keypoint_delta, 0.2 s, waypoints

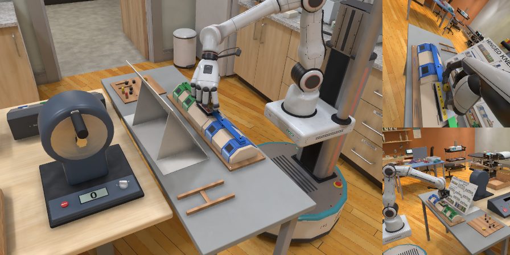R 92 732 1151, 1 100 -3, -19 -3 -98, 0, tips 11 50 154, 38 81 156, 9 62 100, -14 58 89, -31 57 79. Base. Camera 825, 1 59 81, 100 -2 0

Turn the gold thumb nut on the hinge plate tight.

R500500500t505502499i497497498m500500500r500500500l500500500 B500500500
